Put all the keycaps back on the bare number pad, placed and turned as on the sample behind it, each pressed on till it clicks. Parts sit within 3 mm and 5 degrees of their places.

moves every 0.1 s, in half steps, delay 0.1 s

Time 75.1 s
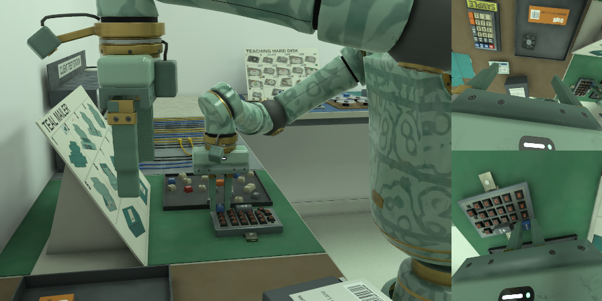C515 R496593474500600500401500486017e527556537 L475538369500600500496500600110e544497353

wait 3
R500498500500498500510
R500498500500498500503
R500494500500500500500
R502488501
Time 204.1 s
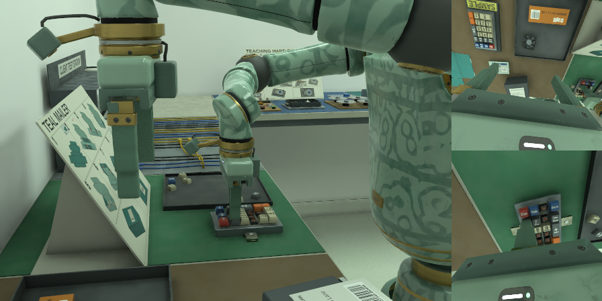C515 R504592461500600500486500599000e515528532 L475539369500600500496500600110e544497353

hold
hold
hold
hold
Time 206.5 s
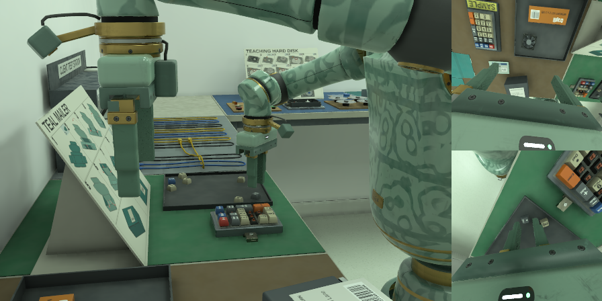C515 R518591505500600499446500416025e535544574 L475538369500600500496500600110e544497353

R502506501
hold
hold
hold
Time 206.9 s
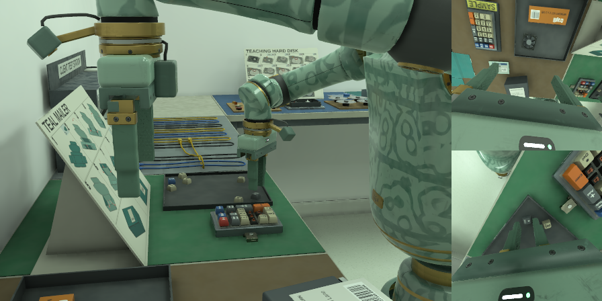C515 R518592505500600499448500415025e536545575 L475538369500600500496500600110e544497353

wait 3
R501508498500498500500
R501518498500496500500
R501524498500496500500
R500522500
R500518500
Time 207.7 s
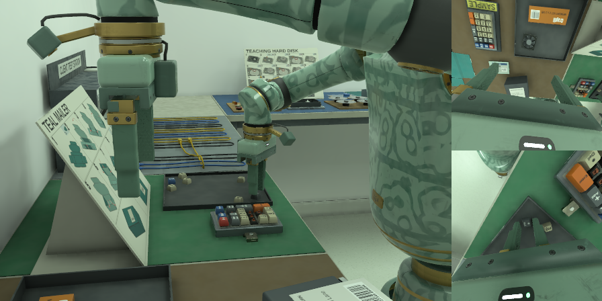C515 R518596505500600500450500413025e537547574 L475538369500600500496500600110e544497353

R500510500
R503506500
hold
hold
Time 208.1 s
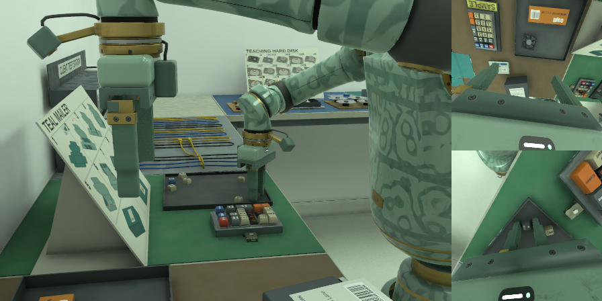C515 R518598505500600499450500413025e538549574 L475538369500600500496500600110e544497353

hold
R499498502502500501488
hold
R500498500500500500500
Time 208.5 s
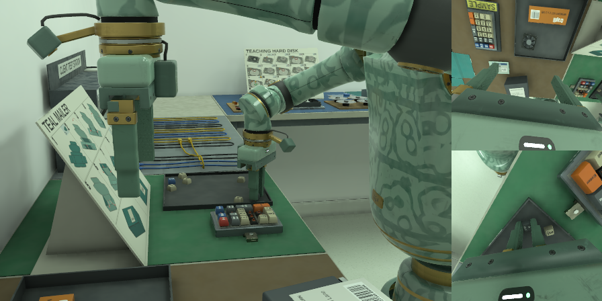C515 R518598505500600500450500413017e538549574 L475538369500600500496500600110e544497353

hold
R501490498500500500495
R500476494
R493458478500508500500
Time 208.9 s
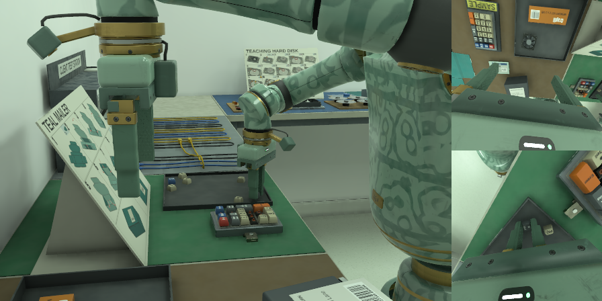C515 R518597505500600500450500413017e538548574 L475538369500600500496500600110e544497353

R482446454500520500500
R470446428500536500500
R462454407498552499500
R461470402498564499500e447470406
